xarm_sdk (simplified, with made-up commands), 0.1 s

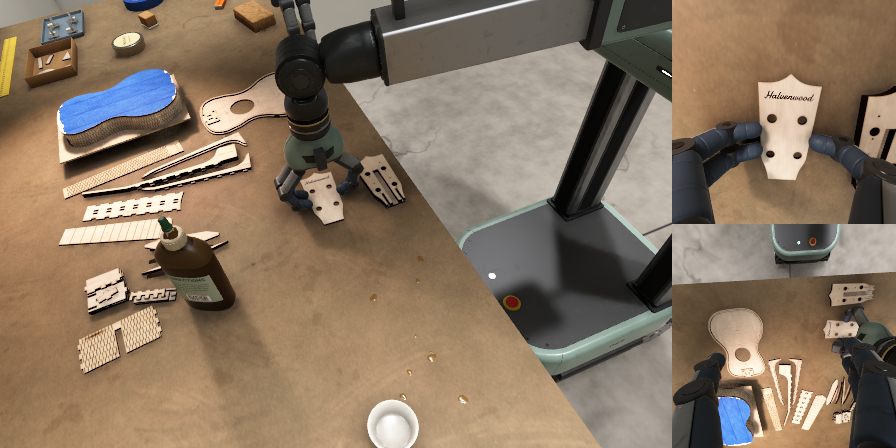R 633 -174 226, 0 0 -100, 0 100 0, 126, tips 0 -75 146, 12 74 147, -12 74 147. L 670 3 2, 1 0 -100, -100 4 -1, 45, tips 0 33 131, 12 -29 131, -12 -28 131. Camera 777 514 561, -15 -62 -77, -93 35 -11
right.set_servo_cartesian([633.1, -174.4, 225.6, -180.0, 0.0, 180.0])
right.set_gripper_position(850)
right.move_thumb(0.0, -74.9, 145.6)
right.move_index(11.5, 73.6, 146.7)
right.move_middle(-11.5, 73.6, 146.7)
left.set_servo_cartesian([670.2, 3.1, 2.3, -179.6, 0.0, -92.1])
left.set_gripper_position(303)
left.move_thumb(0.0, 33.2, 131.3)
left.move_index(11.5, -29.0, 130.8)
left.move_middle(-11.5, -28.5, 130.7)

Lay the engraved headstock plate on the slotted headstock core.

right.set_servo_cartesian([633.2, -174.3, 225.7, -180.0, 0.0, 180.0])
left.set_servo_cartesian([669.2, 2.8, 17.0, -179.5, 0.0, -92.1])
left.set_gripper_position(204)
left.move_thumb(0.0, 29.8, 130.1)
left.move_index(11.5, -26.2, 130.2)
left.move_middle(-11.5, -26.1, 130.1)
